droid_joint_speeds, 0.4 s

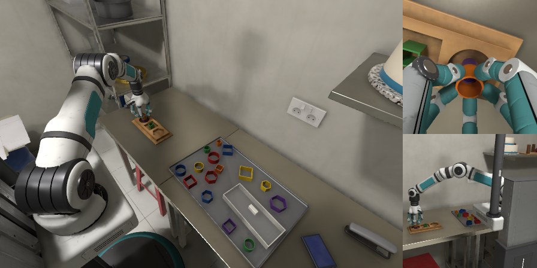R joints -51 66 59 0 55 -5, 497 543 863, 0 0 -100, 55 84 0, 27, tips 0 -22 146, 21 -7 146, 13 17 146, -13 17 146, -21 -7 146. Torso joints 737. Base. Camera 140 -377 1595, 49 54 -69, 76 -65 3

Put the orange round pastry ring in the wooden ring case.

[0.00, 0.04, -0.02, 0.00, -0.03, 0.00, 0.92, 0.000, 0.000, 0.000, 0.000, 0.000, 0.000, 0.000, 0.000, 0.000, 0.000, 0.000, 0.000, 0.000, 0.000, 0.000, 0.000, 0.000, 0.000, 0.000]
